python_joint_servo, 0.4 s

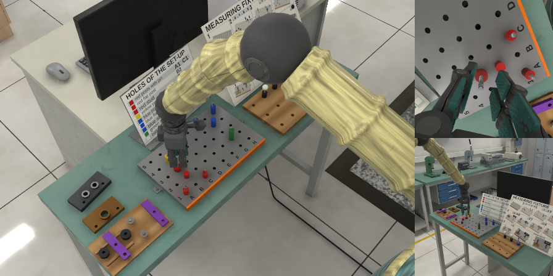R joints 121 -14 1 86 12 -35 135, 822 -70 88, 0 0 -100, -75 66 0, 31. Torso joints 767. Camera 136 357 1212, 48 -38 -79, -64 -77 -3
arm.servo_j([2.114, -0.249, 0.015, 1.504, 0.202, -0.606, 2.353])
arm.gripper.move(0.031)
torso.move(0.767)

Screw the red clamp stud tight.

arm.servo_j([2.089, -0.105, 0.178, 1.477, -0.173, -0.620, 1.694])
